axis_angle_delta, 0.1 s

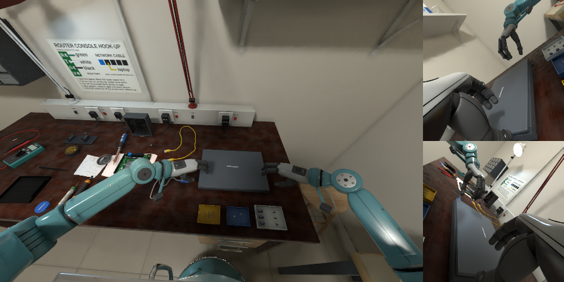R 450 -218 825, 20 35 -91, 47 78 41, 50, tips 15 14 124, 21 79 125, 4 79 125. L 450 74 821, 19 -37 -91, -43 80 -42, 50, tips 15 -14 124, 21 -79 125, 4 -79 125. Base. Head 3 47. Camera 155 5 1344, 68 4 -73, 6 -100 0

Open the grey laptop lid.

right position: 0.0 0.0 -0.3; rotation: 0.25 -0.36 0.90 2.4; gripper: 5.0; thumb: 0.0 0.0 0.0; index: 0.0 0.0 0.0
left position: 0.0 0.0 0.0; rotation: 0.32 0.91 0.28 0.1; gripper: 5.0; thumb: 0.0 0.0 0.0; index: 0.0 0.1 0.0
base: 0.0 0.0 0.0
head: -0.1 0.0
